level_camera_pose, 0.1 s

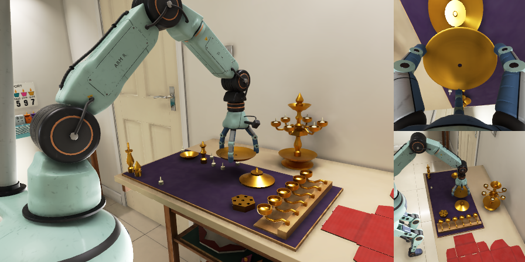R 124 320 911, -1 100 0, -99 -1 -14, 135, tips 0 -74 148, 66 38 147, -67 37 147. Base. Camera 418, -1 25 97, 100 6 0
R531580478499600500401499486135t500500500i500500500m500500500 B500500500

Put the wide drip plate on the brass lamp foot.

R534582477500600500401500485120t500531502i456477501m544476501
